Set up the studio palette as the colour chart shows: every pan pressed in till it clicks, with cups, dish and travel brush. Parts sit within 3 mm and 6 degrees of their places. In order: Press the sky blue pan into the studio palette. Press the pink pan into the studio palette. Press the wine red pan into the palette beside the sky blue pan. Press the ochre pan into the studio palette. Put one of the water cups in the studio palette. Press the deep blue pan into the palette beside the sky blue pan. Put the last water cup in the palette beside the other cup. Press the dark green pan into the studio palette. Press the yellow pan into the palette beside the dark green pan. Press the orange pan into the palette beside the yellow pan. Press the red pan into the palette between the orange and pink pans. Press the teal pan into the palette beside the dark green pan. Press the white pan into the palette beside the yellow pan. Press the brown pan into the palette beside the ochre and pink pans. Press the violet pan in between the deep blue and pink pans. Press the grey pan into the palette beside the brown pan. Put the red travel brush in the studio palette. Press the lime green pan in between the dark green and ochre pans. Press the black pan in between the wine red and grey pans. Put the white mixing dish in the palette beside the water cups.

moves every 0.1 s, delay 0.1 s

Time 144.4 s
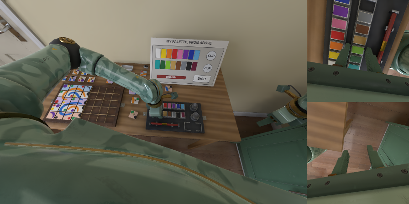C562 R622623287500600500593500538044e635546219 L511640304524597499492501400037e431562322

L500491500
L496486504500498500500
L488484511500496499500
L477487523500493496507
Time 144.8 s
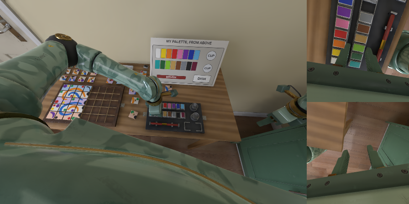C562 R622623287500600500593500538044e635546219 L508635306525597500495501400037e428559323

L466493535500490494500
L460497545500488494500
L460499551500487493500
L463499555501486493500
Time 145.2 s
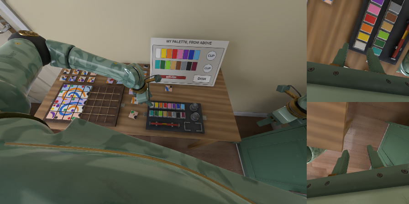C562 R622623287500600500593500538044e635546219 L493633324533594504512500401044e407554316

L466499558501486493500e474490487
L472499561502486493500
L479499564503486493500
L487499565503486494500
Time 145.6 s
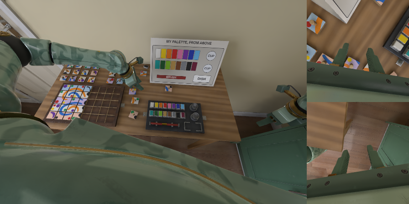C562 R622623287500600500593500538044e635547219 L481633351541590514533500406044e400552313

L496499567503486494500
L506499567504486494500
L516500565504486494500
L521504557504487495500e543513515
